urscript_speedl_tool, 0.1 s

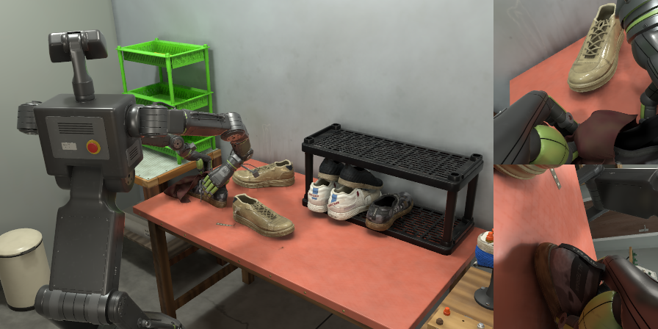R -194 988 1965, -48 82 31, -54 0 -84, 34, tips 24 27 123, 19 78 125, 4 73 126, -12 66 121, -28 69 109. L -222 960 2064, 17 97 -18, -75 1 -66, 0, tips 10 -38 124, 22 -50 126, 4 -54 128, -13 -48 122, -28 -49 109. Base. Camera 1024, -2 40 92, 100 5 0

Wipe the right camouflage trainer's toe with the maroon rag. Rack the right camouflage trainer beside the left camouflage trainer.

speedl(in_tool([0.000, 0.000, 0.000, 0.00, 0.00, 0.00]), a=5) # right
rq_move(205) # right
set_thumb([0.000, 0.000, 0.000]) # right
set_index([0.000, 0.000, 0.000]) # right
set_middle([0.000, 0.000, 0.000]) # right
set_ring([0.000, 0.000, 0.000]) # right
set_little([0.000, 0.000, 0.000]) # right
speedl(in_tool([0.027, 0.062, -0.109, 0.00, 0.00, 0.00]), a=5) # left
rq_move(255) # left
set_thumb([0.000, 0.000, 0.000]) # left
set_index([0.000, 0.000, 0.000]) # left
set_middle([0.000, 0.000, 0.000]) # left
set_ring([0.000, 0.000, 0.000]) # left
set_little([0.000, 0.000, 0.000]) # left
set_base([0.000, 0.000, 0.00])
